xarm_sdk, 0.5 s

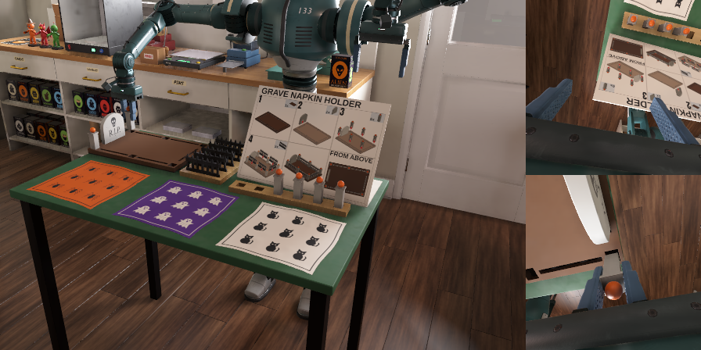R 309 -549 79, -1 0 -100, 2 -100 0, 25. L 374 371 373, 0 0 -100, 0 -100 0, 110. Base. Camera 1627 620 634, -82 -38 -42, -43 90 2
right.set_servo_cartesian([308.8, -549.2, 79.3, 179.9, 0.8, 1.2])
right.set_gripper_position(192)
left.set_servo_cartesian([374.2, 371.0, 373.4, -180.0, 0.0, 0.1])
left.set_gripper_position(850)
base.move(0.0, 0.0, 0.0)

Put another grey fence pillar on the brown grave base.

right.set_servo_cartesian([310.3, -548.8, 73.7, 179.9, 0.7, 1.2])
right.set_gripper_position(0)
left.set_servo_cartesian([374.0, 371.0, 373.4, -180.0, 0.0, 0.1])
base.move(-0.2, 0.0, 0.0)
